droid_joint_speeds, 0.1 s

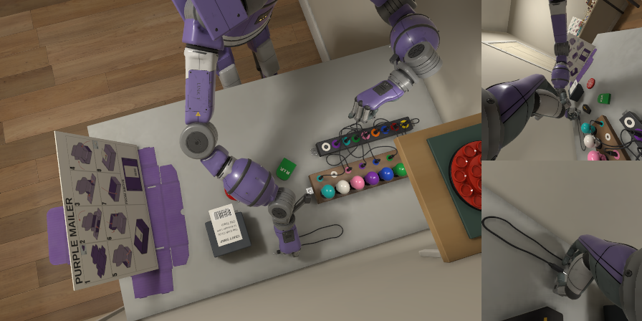R joints 71 41 -64 68 32 -53 59, 619 -321 4, 0 0 -100, 93 -37 0, 10, tips 18 29 107, 18 65 108, 6 43 74, -10 41 66. L joints 64 32 -34 107 93 -69 -70, 472 3 249, 37 -46 -81, 37 87 -32, 0, tips 35 -65 102, 21 -42 64, 5 -40 64, -10 -38 58. Torso joints 467. Base. Camera 534 -462 1181, -18 15 -97, 60 80 1

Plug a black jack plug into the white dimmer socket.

[-0.02, -0.06, 0.00, -0.10, -0.03, 0.06, 0.00, 0.89, 0.000, 0.000, 0.000, 0.000, 0.000, 0.000, 0.000, 0.000, 0.000, 0.000, 0.000, 0.000, 0.00, 0.00, 0.00, 0.00, 0.00, 0.00, 0.00, 1.00, 0.000, 0.000, 0.000, 0.000, 0.000, 0.000, 0.000, 0.000, 0.000, 0.000, 0.000, 0.000, 0.000, 0.000, 0.000, 0.00]
